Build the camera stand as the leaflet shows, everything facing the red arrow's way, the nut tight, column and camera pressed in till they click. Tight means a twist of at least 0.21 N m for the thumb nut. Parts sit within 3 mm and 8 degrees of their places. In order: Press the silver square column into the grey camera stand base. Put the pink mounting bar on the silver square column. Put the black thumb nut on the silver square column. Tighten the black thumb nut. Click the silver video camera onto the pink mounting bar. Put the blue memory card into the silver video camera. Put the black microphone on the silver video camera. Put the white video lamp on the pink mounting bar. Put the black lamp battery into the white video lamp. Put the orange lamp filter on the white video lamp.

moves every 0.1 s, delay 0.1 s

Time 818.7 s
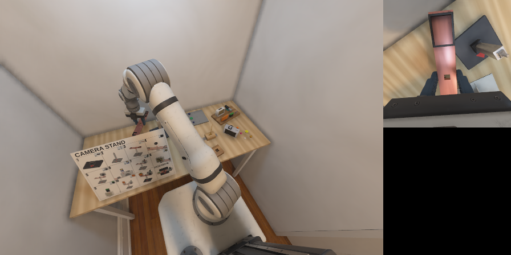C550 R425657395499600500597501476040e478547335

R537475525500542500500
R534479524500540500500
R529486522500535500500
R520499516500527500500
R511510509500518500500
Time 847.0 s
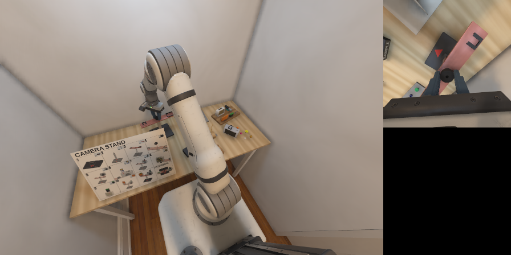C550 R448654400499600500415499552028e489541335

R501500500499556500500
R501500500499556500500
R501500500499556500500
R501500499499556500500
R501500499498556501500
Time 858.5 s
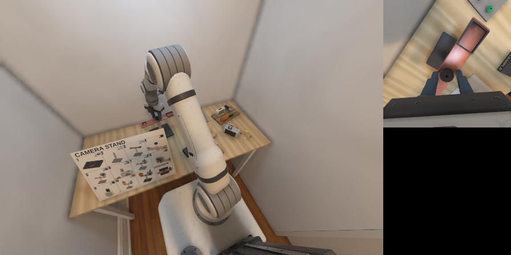C550 R448654400499600500595501470039e489541335

R500500499501444500500
R500500499501444500500
R501500500501445500500
R500499500501445500500
R500500500501444499500
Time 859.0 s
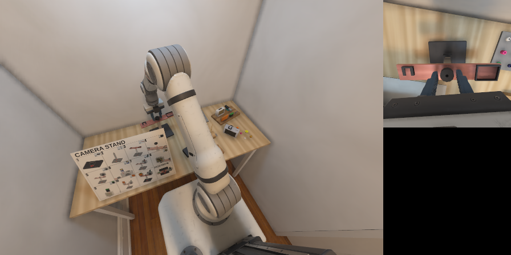C550 R448654400499600500570501571039e489541335

R500500500501444499500
R500500500501445500500
R500499500501445500500
R500499500501444500500
R500500500501444500500
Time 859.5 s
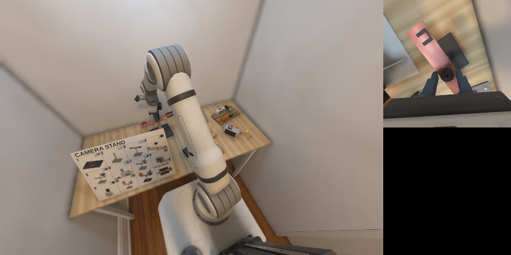C550 R448654400499600500477500597039e489541335

R501500500501445500500
R501500500501445500500
R500500500501444500500
R500500500501448500500
R500500500501467500500
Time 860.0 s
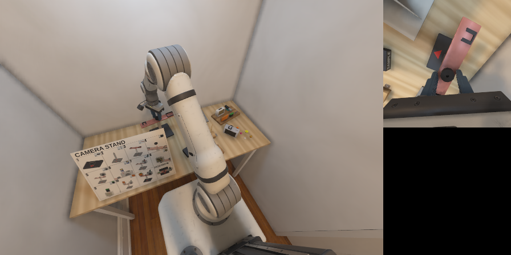C550 R448654400499600500406499535039e489541336

R500499499501487500500
hold
hold
R500500500500500500461
hold
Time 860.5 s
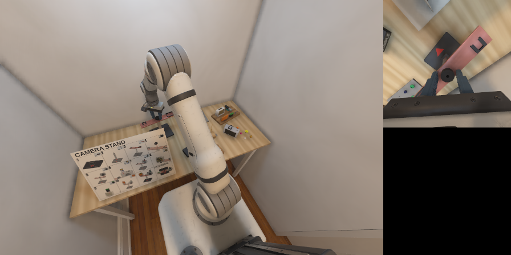C550 R448654399499600500403499524037e489541335

hold
hold
R501500500500504500500
R501500500499523500500
R501500500499543500500
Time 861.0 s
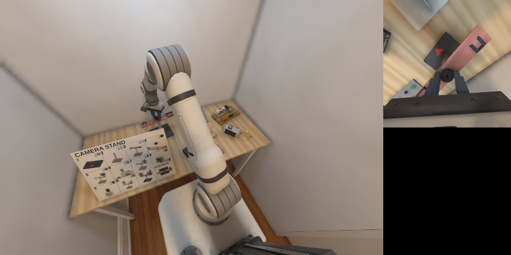C550 R448654400499600500404499529029e489541335

R501500500499554500500
R501500500499556500500
R501500500498556500500
R501500500498556500500
R501500499498557500500
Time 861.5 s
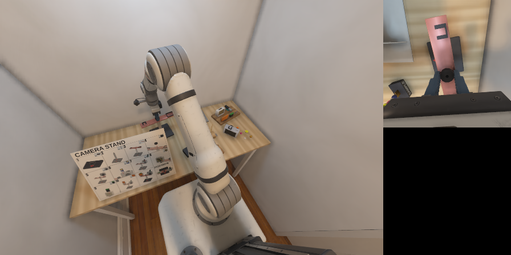C550 R448654400499600501468499595029e489541335

R501500499498557500500
R501500499498556500500
R501500499498556500500
R501500499498556500500
R501500499498556501500
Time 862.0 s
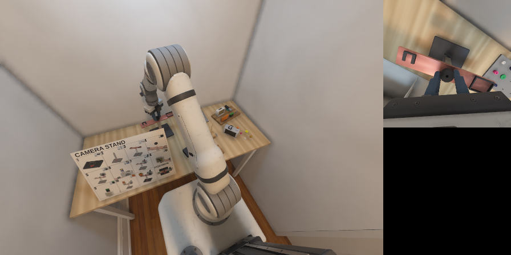C550 R448654400500600501571499571029e489541335

R501500499498556501500
R501500499498557501500
R501499499498557501500
R501499499499556501500
R501499499499556501500
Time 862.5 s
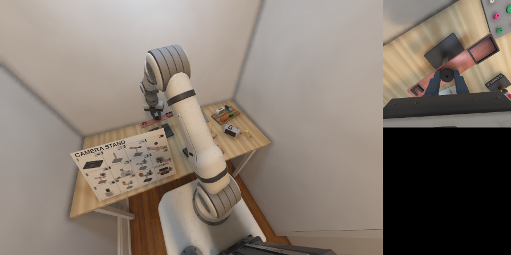C550 R448654400500600500598500478029e489541335

R500499499499556501500
R500499499499557501500
R500499499499557501500
R500499499499556501500
R500499499499553501500
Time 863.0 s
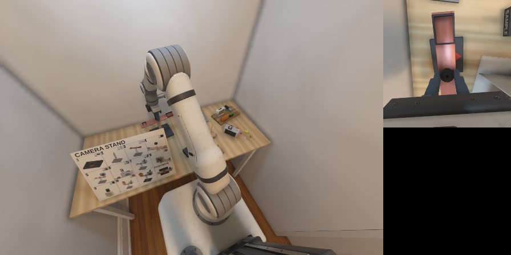C550 R448654400499600500534501406029e489541335

R500499499499535500500
hold
R501499499500503500500
hold
hold
R501500500500513500500
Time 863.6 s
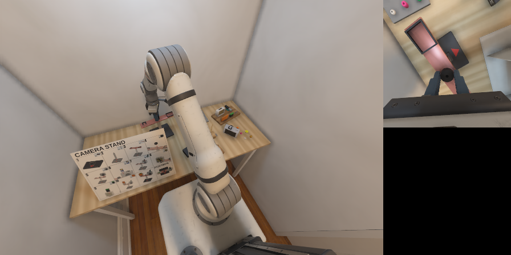C550 R448654399499600500504500400029e489541335

R501500500500523500500
R500499499500519500500
hold
hold
hold
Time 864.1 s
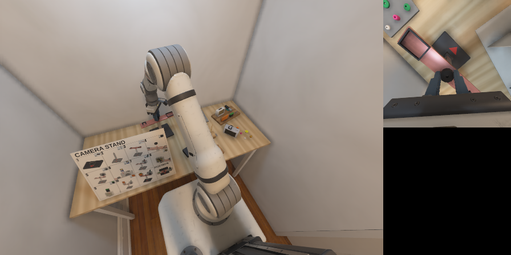C550 R448654399499600500481500402027e489541335

R500499500499512500500
R500499500499523500500
R500500500500520500500
hold
R500500500500503500500
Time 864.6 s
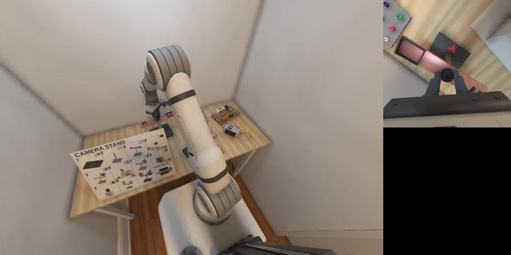C550 R448654400499600500462500408027e489541335

hold
R500500500500502500525
R500500500500501500500
R500500500500500500500
hold
R500497499
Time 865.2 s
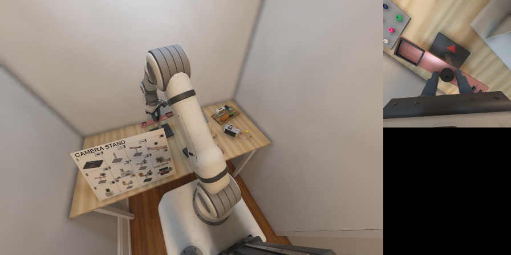C550 R448654400499600500461500408042e489541336

R500486499
R501476500
R501480500
R500492500
hold
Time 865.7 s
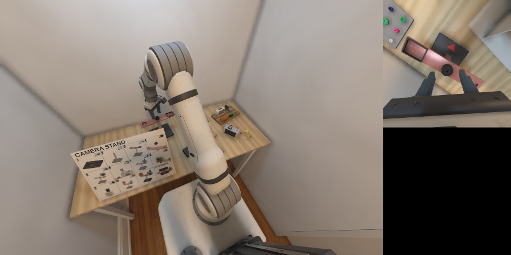C550 R448647400499600500461500408052e490538333

R500500500
hold
hold
R509493500500492500512
R520488501500484500500
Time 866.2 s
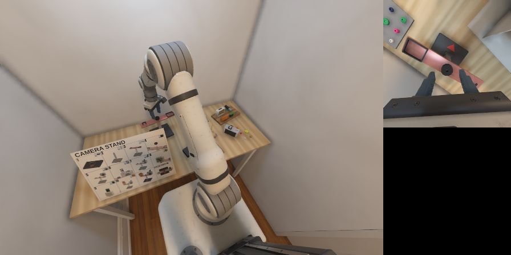C550 R448647400499600500461500408052e490538333

R537490503501476500500
R550498504501470500500
R558503505500466500500
R561505504500464499500
R562508504501464499500
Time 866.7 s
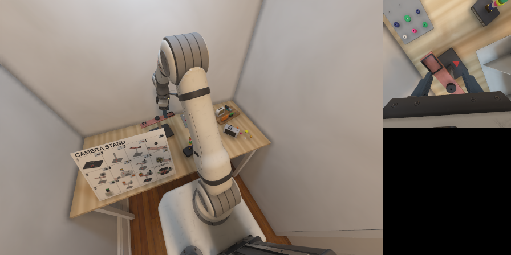C550 R471645401499600500511500401064e503532331

R562508504501464499500
R563508505501463499500
R562509505500462499500
R562510503500462499500
R562511503501463499500
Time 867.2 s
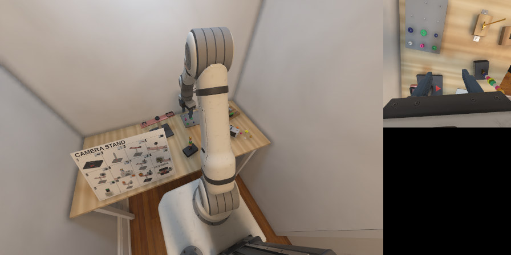C550 R503650403499600500570501429064e517531333

R562511503501462499500
R562511502500462499500
R562512501500461499500
R562512499501461499500
R561512496501460499500
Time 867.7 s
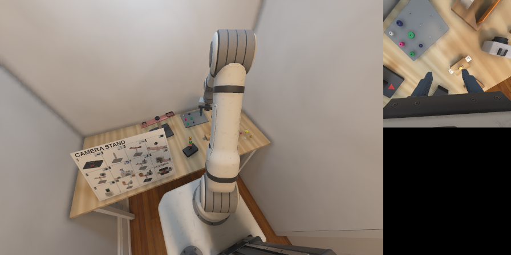C550 R536656404499600500599501489064e532533336

R561512493501459498500
R561511490501458498500
R560511487500458499500
R555514485500459499500
R548517486500463499500
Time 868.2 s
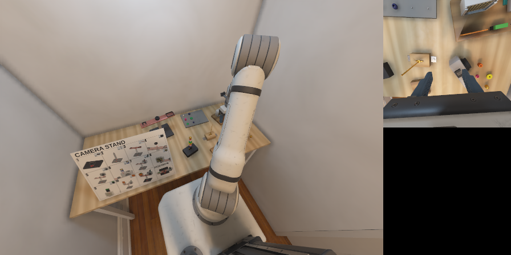C550 R567662399499600500581501559064e547537337

R533521489500472499500
R518522494500482499500
R506515497500491499500
R501505499
hold
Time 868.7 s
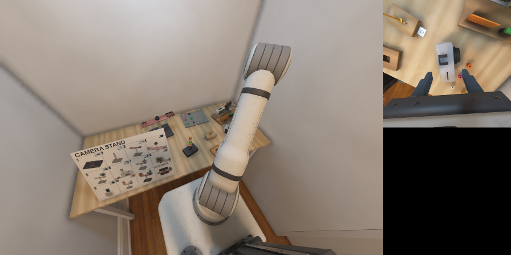C550 R579671394499600500554501584064e554541340

hold
R500511500
R501522499
R501526499
R501522499
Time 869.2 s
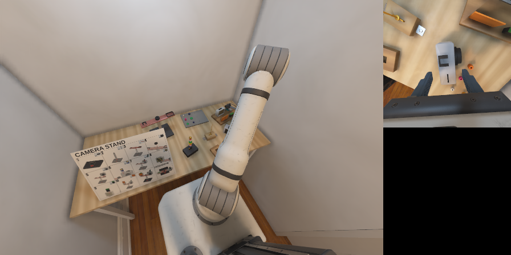C550 R580677394500600500554500584064e555545343

R500512499
R500505500
hold
hold
R500499500500500500460
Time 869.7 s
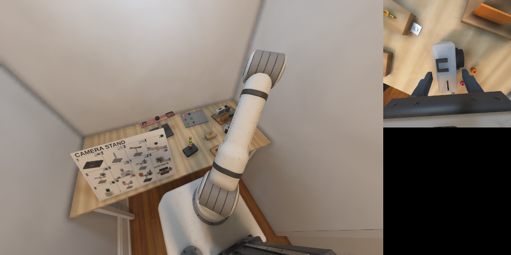C550 R580681394500600500554500584064e556547345

R500499499500500500460
R500500499500500500460
R500500500500500500460
R500500500500500500460
R500500500500500500490
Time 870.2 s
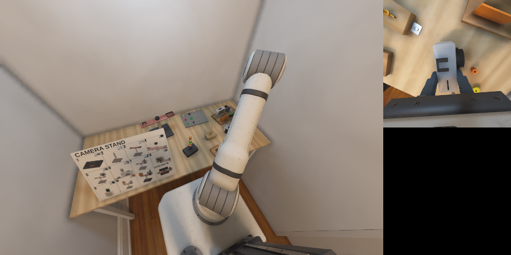C550 R580681394500600500554500584040e556547345

R500499500500500500490
R500493500500500500490
R500486500
R500481500
R500480500
R500486500
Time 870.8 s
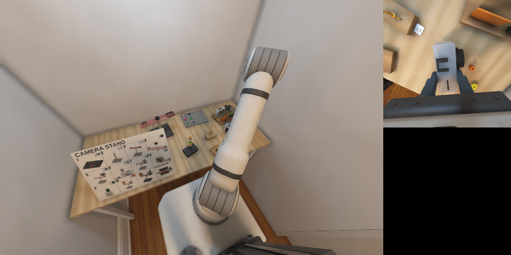C550 R580675394500600500554500584040e555543342

R500494500
hold
hold
R495490502501504500500
R488481506501510500500
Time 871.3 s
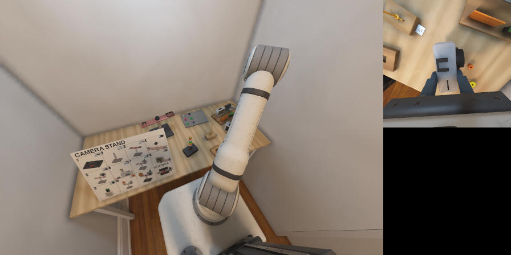C550 R579673394500600500556500583040e554542341

R475476512500516500500
R463478516500521500500
R454479519500525500500
R450480519500528501500
R448479518500529501500
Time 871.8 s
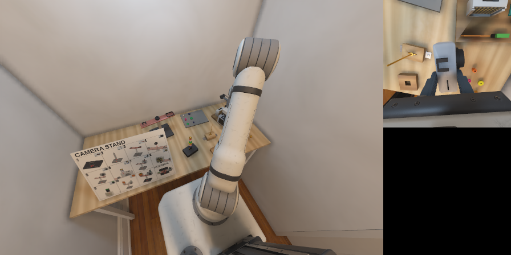C550 R560662403501600500583499555040e542537339

R447479515500528501500
R446478511501528501500
R446478508501528501500
R446479506500528501500
R445479504500528501500
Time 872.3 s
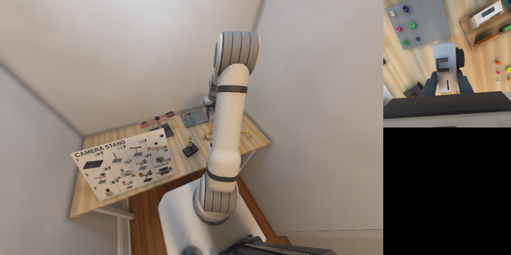C550 R532651409501600500600499508040e528533336

R445480502500528501500
R445480500500527501500
R444480499500526500500
R444481499500526500500
R444482499500526501500
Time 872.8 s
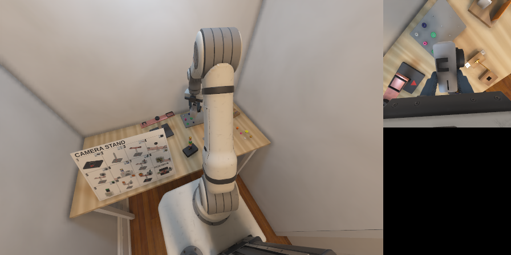C550 R506642409501600500594499465040e518531333

R445482499501525501500
R444482498501525501500
R444484498500525500500
R447489499500524500500
R453497500500522501500
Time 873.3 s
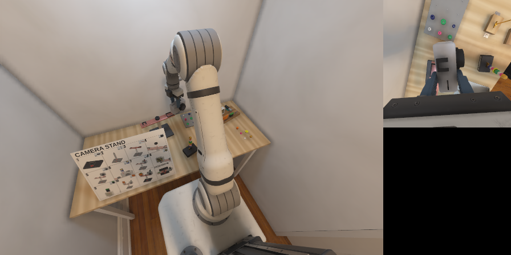C550 R474633409502600500565499424040e504532331

R466506500500517501500
R480512500500512500500
R492510500500506500500
hold
hold
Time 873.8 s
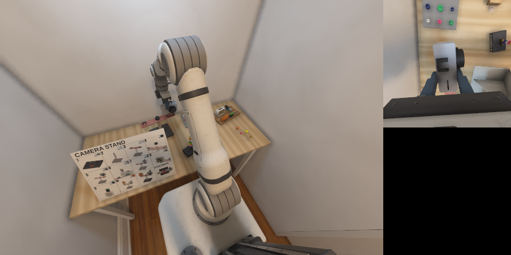C550 R464637409501600500550499413040e499535333

hold
R500504500
R500509500
R500509500
R500506500
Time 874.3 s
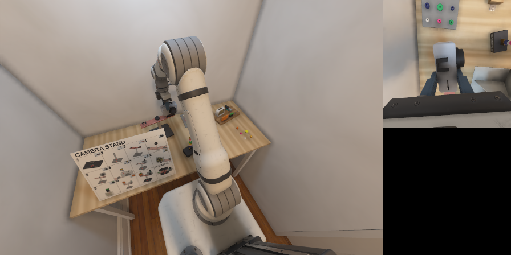C550 R464640409501600500550500413040e498536335

R500504499
R500504499
R500503500
R501503500
hold
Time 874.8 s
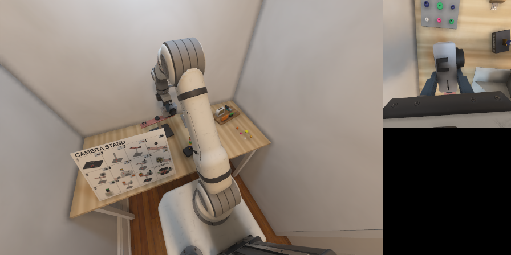C550 R464642409501600500550499413040e498537336

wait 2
R500503500
R500506500
R500509500
R500512500
R500514500500501500500
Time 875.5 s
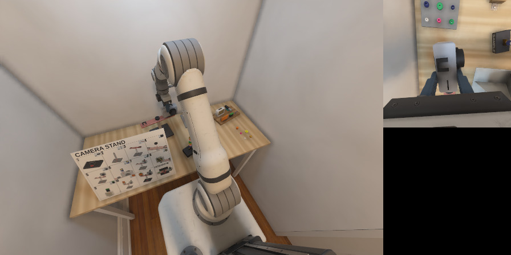C550 R464643409501600500550500413040e497537337

R501514500
hold
R501513500
R501509500
R501504500
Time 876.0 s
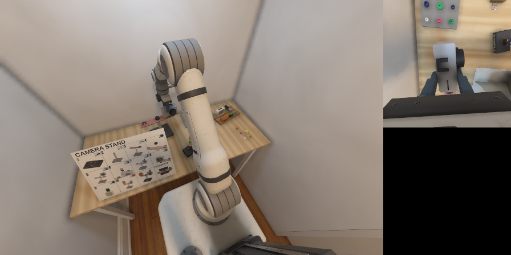C550 R464643409501600501550500413040e497537337

R501500500
R501497500
R501496500
R501495500
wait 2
R501498500500500500524
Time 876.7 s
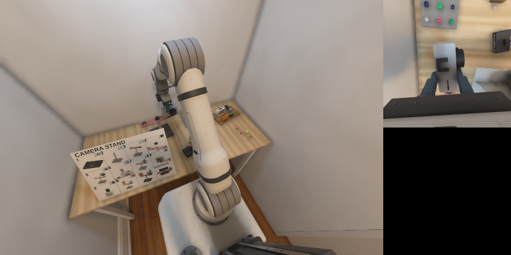C550 R464643409501600500550500413040e498537335

R501499500
R501500500
R500499500
R500492500
R500484499
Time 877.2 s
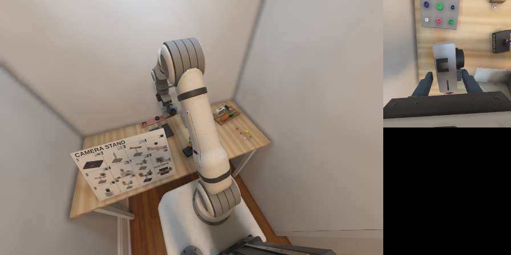C550 R464642409501600500550500413064e498537336

R500479499
R500480500
R500487501
hold
hold
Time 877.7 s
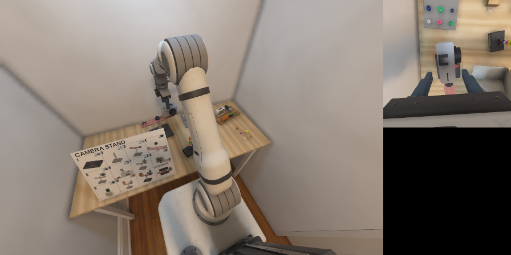C550 R464634409501600500550500413064e499535333

hold
R508493502500500500462
R518486506501500499500
R534487511
R547494516501500498500
R556502519502501497500
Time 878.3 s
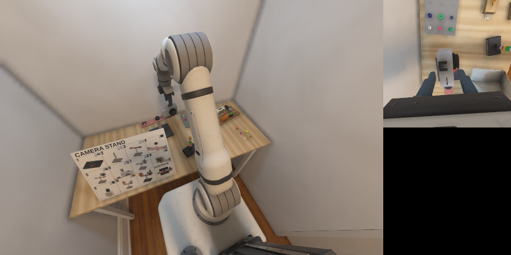C550 R471630411502600501550500413045e503533332

R558506520502500497500
R559510518502500497500
R559513519502500497500
R558517518502499497500
R557519518502499497500
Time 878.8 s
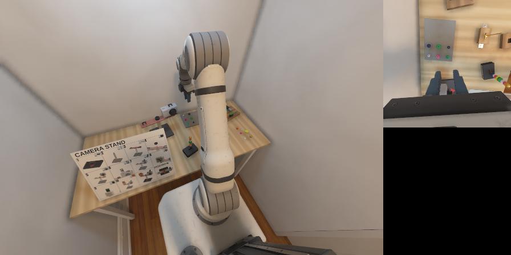C550 R504635422507600504550500413026e516535338

R557521517502499497500
R557522517502499497500
R557522516503499496500
R556523516503499496500
R555524516502498497500
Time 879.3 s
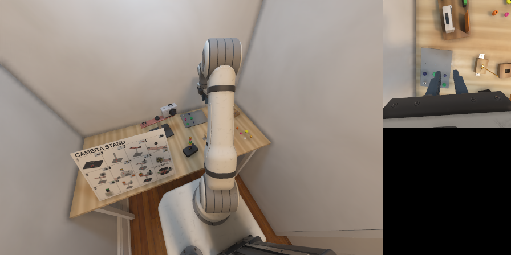C550 R531645430511599507551501414026e525539344

R556524517502498497500
R556523517502499497500
R556522516502499497500
R556521516502499497500
R557521517502499497500
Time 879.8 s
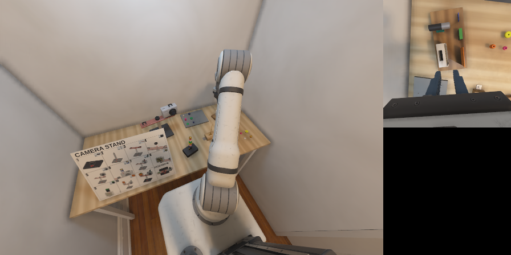C550 R563658439516598511554501416026e541552355

R557520517502498497500
R556521517502498497500
R552523515502499497500
R545525513502499497500
R530525509
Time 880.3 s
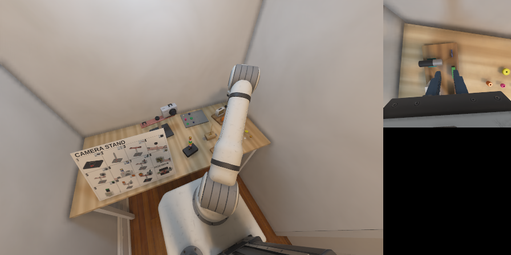C550 R592670447520597514556500417026e554568362

R517523506
R506514502
R502505501500500499500
hold
hold
